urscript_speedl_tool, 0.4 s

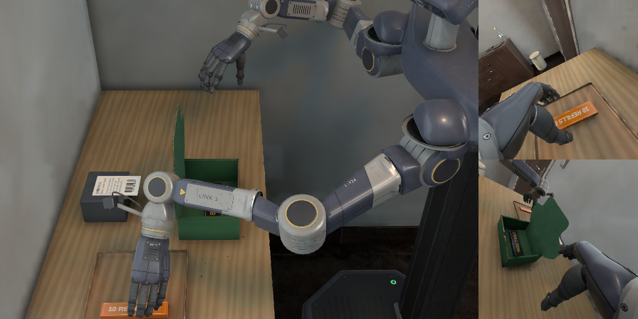R -35 811 1362, -18 97 -13, -67 -22 -71, 96, tips 15 -12 123, 21 106 124, 4 106 125, -13 107 122, -28 104 102. L -216 984 789, -24 97 -3, -5 2 100, 77, tips 15 -1 125, 21 -92 126, 4 -93 126, -13 -92 121, -28 -83 109. Base. Camera 1830, 0 62 79, 100 0 0

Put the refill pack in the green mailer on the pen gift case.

speedl(in_tool([0.000, 0.000, 0.000, 0.00, 0.00, 0.00]), a=5) # right
rq_move(0) # right
set_thumb([0.000, 0.000, 0.000]) # right
set_index([0.000, 0.000, 0.000]) # right
set_middle([0.000, 0.000, 0.000]) # right
set_ring([0.000, 0.000, 0.000]) # right
set_little([0.000, 0.000, 0.000]) # right
speedl(in_tool([0.003, 0.001, 0.088, 0.00, 0.00, 0.00]), a=5) # left
rq_move(84) # left
set_thumb([0.001, -0.016, 0.000]) # left
set_index([0.000, 0.014, 0.000]) # left
set_middle([0.000, 0.020, 0.000]) # left
set_ring([0.000, 0.018, 0.000]) # left
set_little([0.000, 0.020, 0.001]) # left
set_base([0.000, 0.000, 0.000])
